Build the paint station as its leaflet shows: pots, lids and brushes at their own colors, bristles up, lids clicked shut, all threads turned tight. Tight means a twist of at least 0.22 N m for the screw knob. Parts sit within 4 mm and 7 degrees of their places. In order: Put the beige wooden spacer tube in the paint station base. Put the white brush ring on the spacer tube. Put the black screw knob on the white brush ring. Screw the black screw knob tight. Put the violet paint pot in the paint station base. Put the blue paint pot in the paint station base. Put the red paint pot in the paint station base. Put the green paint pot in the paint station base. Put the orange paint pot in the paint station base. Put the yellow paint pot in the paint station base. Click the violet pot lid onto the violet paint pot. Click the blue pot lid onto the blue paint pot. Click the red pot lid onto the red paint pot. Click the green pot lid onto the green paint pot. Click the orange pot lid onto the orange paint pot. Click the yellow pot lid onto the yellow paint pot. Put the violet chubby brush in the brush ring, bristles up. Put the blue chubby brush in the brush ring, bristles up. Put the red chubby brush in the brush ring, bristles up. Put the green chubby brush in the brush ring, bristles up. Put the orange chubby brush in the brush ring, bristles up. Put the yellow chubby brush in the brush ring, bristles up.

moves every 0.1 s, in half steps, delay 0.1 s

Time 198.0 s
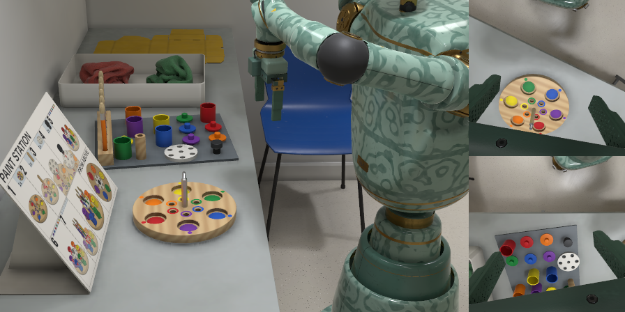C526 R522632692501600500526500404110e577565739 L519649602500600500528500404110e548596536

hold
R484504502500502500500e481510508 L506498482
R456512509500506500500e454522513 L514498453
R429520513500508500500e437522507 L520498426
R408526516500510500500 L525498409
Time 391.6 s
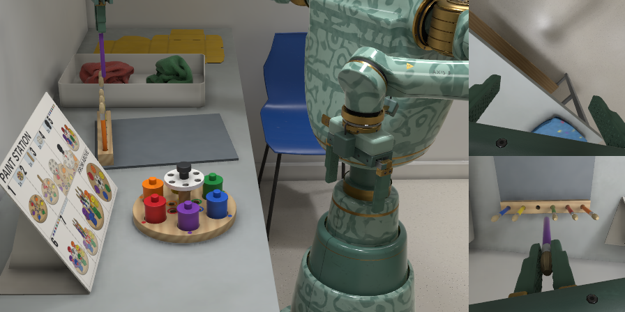C526 R414628683498600500538501408012e475600712 L553647502500600499554500416110e625591501

R560504402
R560508399
R560510399499502498500
R562510398
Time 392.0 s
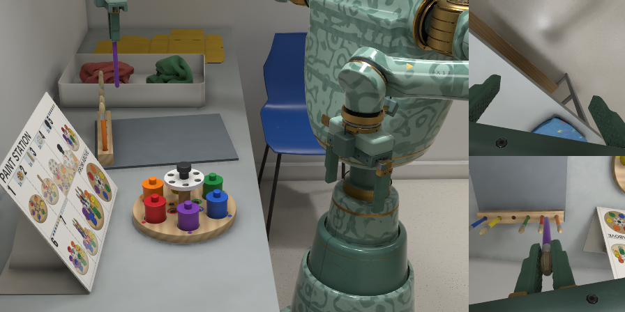C526 R426629663499600500538501407012e475597712 L553647502500600499554500416110e625591501

R560510399
R560510399e484504454
R560510399e483508442
R560510399
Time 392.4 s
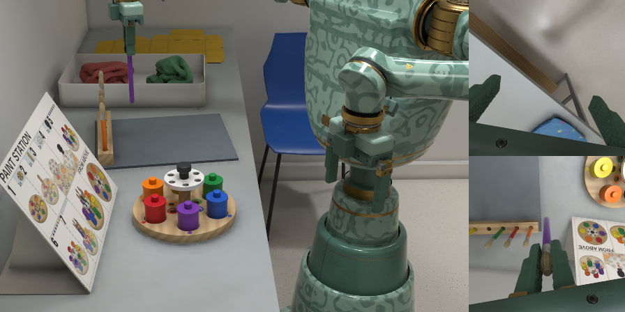C526 R438631642499600500537501407012e472597704 L553647502500600499554500416110e625591501

R562510401
R560510402
R560508402e491502423
R560508402e494504418
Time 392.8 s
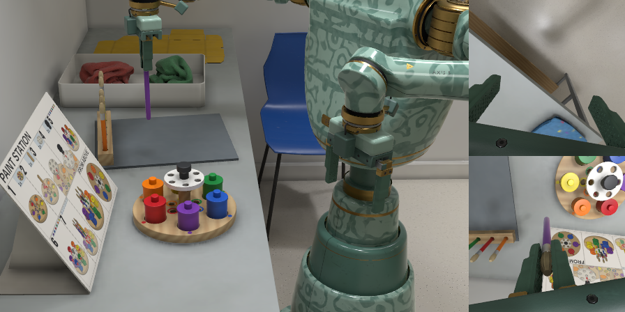C526 R451634621499600500537501407012e469597691 L553647502500600499554500416110e625591501

R560510402e499502414
R560510402e505502412
R560512402499502498500e511504410
R560516405e516508411
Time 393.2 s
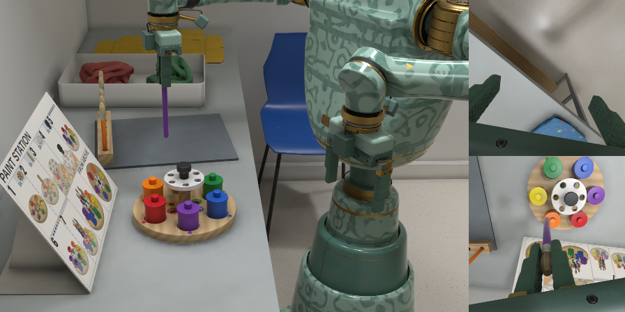C526 R463636601499600501537501407012e469598673 L553647502500600499554500416110e625591501

R555530408e522520414
R550548418498500501500
R530562448
R512564480
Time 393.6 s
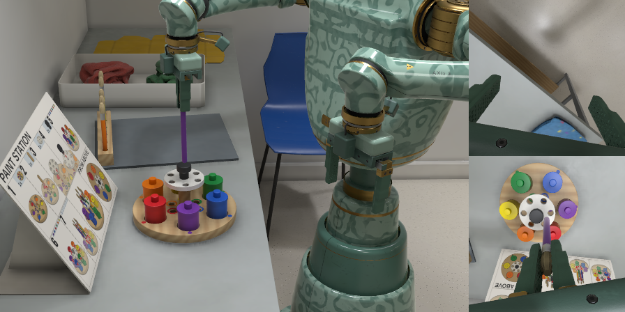C526 R474644582500600501536501407012e473601654 L553647502500600499554500416110e625591501

R500542500
hold
hold
hold
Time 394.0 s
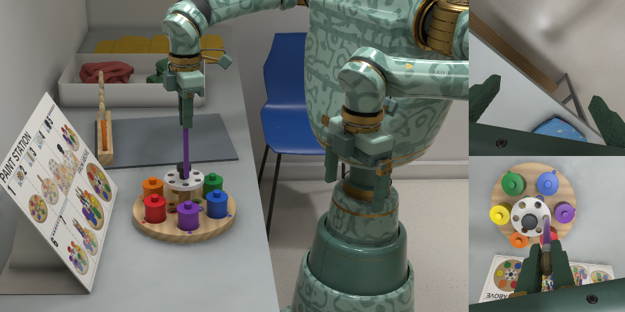C526 R475651581499600500536500407012e475607653 L553647502500600499554500416110e625591501

R497514502
R495528507498500501500
R497532505
R500530503
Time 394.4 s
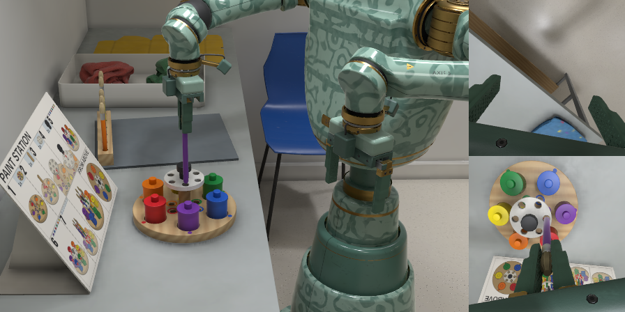C526 R474655582499600500536500407012e475609653 L553647502500600499554500416110e625591501

R500540500e508532501
R500552500e513542500
R501564502
R501564502
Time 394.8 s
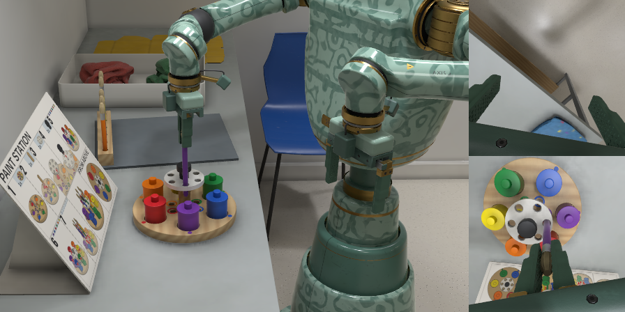C526 R474664582499600500537500407012e477616654 L553647502500600499554500416110e625591501

R501554502
R500538500
R500530500
R498524501
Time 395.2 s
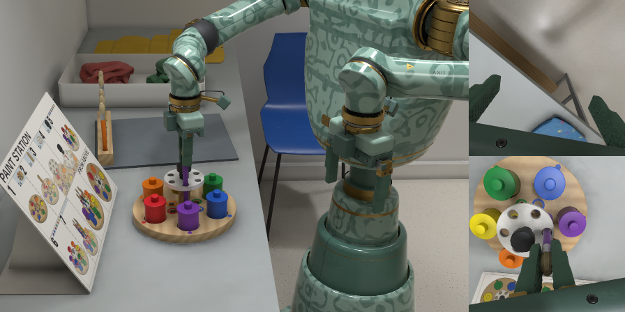C526 R474675582499600500537500407012e479622654 L553647502500600499554500416110e625591501

R501512502
R501504502
hold
hold
R500500500500500500513
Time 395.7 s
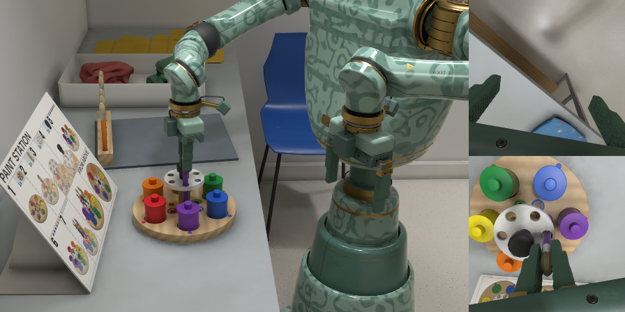C526 R474677582499600499537500407012e480624654 L553647502500600499554500416110e625591501

hold
hold
R501500502
hold
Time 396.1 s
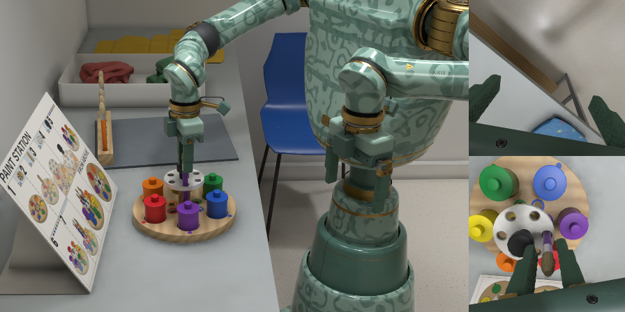C526 R474677582499600499537500407025e480624654 L553647502500600499554500416110e625591501

hold
hold
hold
hold
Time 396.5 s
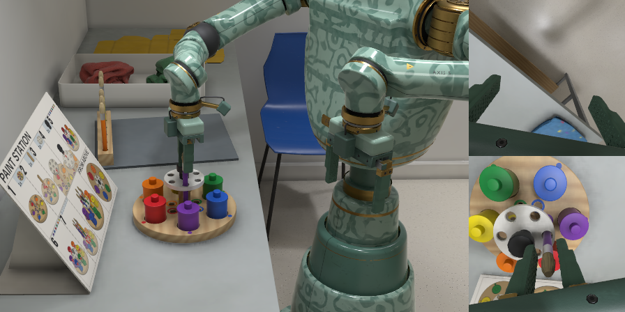C526 R474677582499600499537500407025e480624654 L553647502500600499554500416110e625591501

R500494500
R500468500
R501440502
R500412503
